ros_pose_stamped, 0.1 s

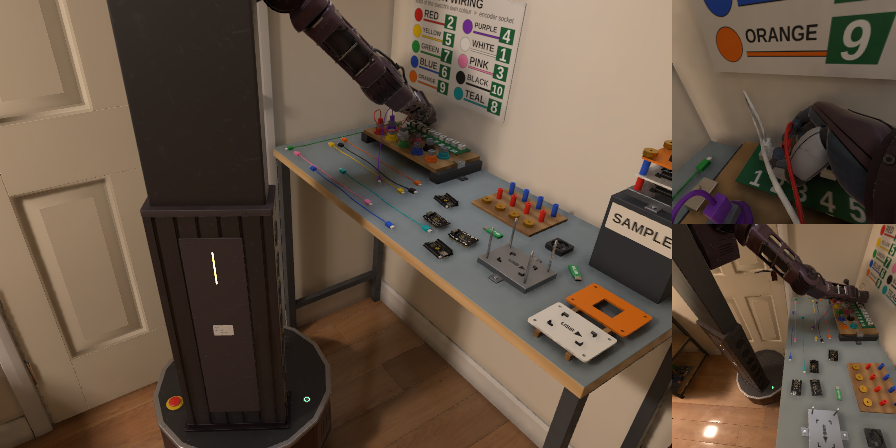R 493 -542 869, 65 26 -71, 47 -87 11, 6, tips 18 26 90, 16 51 91, 6 37 53, -8 36 47, -18 36 44. Base. Camera -1053 -221 1446, 85 -4 -53, -4 -100 1
pose: {position: {x: 0.4935, y: -0.5420, z: 0.8689}, orientation: {x: -0.891, y: -0.248, z: -0.377, w: 0.041}}
gripper: {position: 0.0062}
thumb: {thumb_x: 0.0181, thumb_y: 0.0256, thumb_z: 0.0895}
index: {index_x: 0.0155, index_y: 0.0512, index_z: 0.0911}
middle: {middle_x: 0.0056, middle_y: 0.0375, middle_z: 0.0532}
ring: {ring_x: -0.0082, ring_y: 0.0365, ring_z: 0.0475}
little: {little_x: -0.0180, little_y: 0.0356, little_z: 0.0436}
base: {forward: 0.0000, left: 0.0000, turn_left: 0.000}

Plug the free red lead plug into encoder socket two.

pose: {position: {x: 0.4890, y: -0.5431, z: 0.8707}, orientation: {x: -0.906, y: -0.245, z: -0.334, w: 0.088}}
thumb: {thumb_x: 0.0171, thumb_y: 0.0266, thumb_z: 0.0895}
index: {index_x: 0.0145, index_y: 0.0532, index_z: 0.0911}
middle: {middle_x: 0.0056, middle_y: 0.0365, middle_z: 0.0562}
ring: {ring_x: -0.0082, ring_y: 0.0355, ring_z: 0.0495}
little: {little_x: -0.0178, little_y: 0.0356, little_z: 0.0438}
